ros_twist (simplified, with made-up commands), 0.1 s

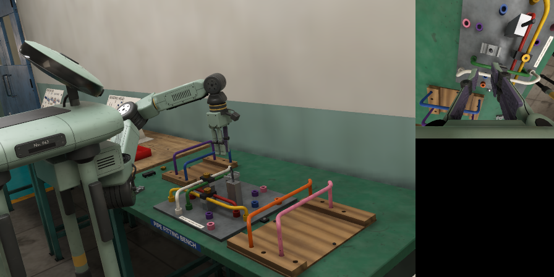R 655 -42 186, 0 -1 -100, -97 -22 1, 26. Base. Camera -290 -1213 652, 58 77 -27, 77 -62 -13

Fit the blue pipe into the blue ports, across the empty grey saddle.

twist: {linear: {x: 0.031, y: 0.131, z: 0.007}, angular: {x: 0.05, y: 0.06, z: 0.73}}
gripper: {position: 0.026}
cmd_vel: {linear: {x: 0.000, y: 0.000}, angular: {z: 0.00}}
